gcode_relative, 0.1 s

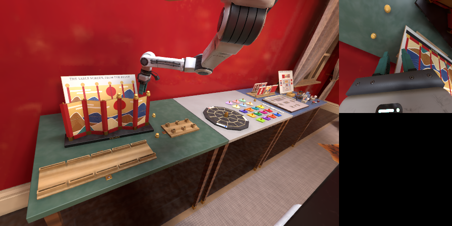R 909 49 171, 10 10 -99, -69 73 0, 34. Base. Camera -22 456 570, 72 -51 -47, -52 -85 13

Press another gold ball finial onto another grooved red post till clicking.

G91 G1 X12.0 Y-15.5 Z-14.0 A0.6 B-0.6 C-3.2 S33.8
